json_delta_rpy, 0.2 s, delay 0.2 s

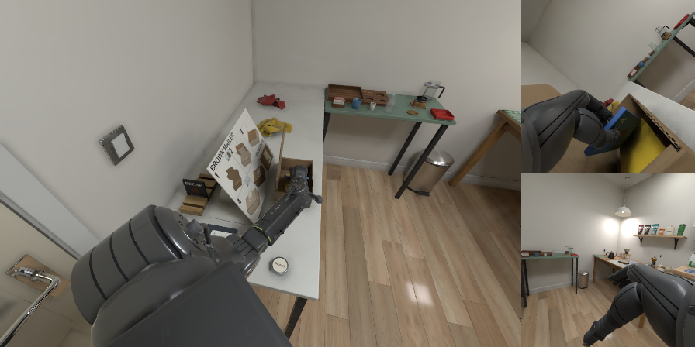R 417 -327 264, 42 55 -72, 91 -24 34, 81, tips 13 -10 103, 18 89 104, 3 90 105, -11 90 102, -24 88 86. L 616 463 90, 38 46 -80, -65 -49 -58, 8, tips 14 -26 105, 18 -49 106, 3 -46 105, -10 -43 102, -23 -45 91. Base. Head 52 43. Camera 103 65 696, 45 58 -68, 79 -61 0

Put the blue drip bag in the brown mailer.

{"left": {"position": {"x": -8.0, "y": -10.9, "z": 2.2}, "rotation": {"roll": -1.9, "pitch": 1.5, "yaw": 0.0}, "grip": 0.42, "thumb": {"thumb_x": -0.3, "thumb_y": 4.2, "thumb_z": -0.5}, "index": {"index_x": 0.0, "index_y": -4.1, "index_z": 0.0}, "middle": {"middle_x": 0.0, "middle_y": -4.3, "middle_z": 0.0}, "ring": {"ring_x": 0.0, "ring_y": -7.7, "ring_z": 0.0}, "little": {"little_x": -0.6, "little_y": -5.6, "little_z": 1.1}}}
